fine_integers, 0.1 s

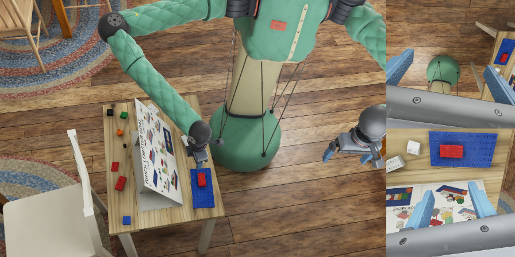R 694 -375 204, 1 0 -100, 94 35 1, 53. L 836 77 525, 0 0 -100, 0 -100 0, 110. Base. Camera 1369 -427 1467, -55 2 -84, -3 100 5
69395,-37521,20355,17817,25793,47,5335,83604,7685,52487,-31396,-6,27,11000,0,0,0

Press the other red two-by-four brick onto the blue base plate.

69651,-41205,26065,16153,26976,-16,5335,83612,7646,52422,-31399,-7,19,11000,-4,-2,-2
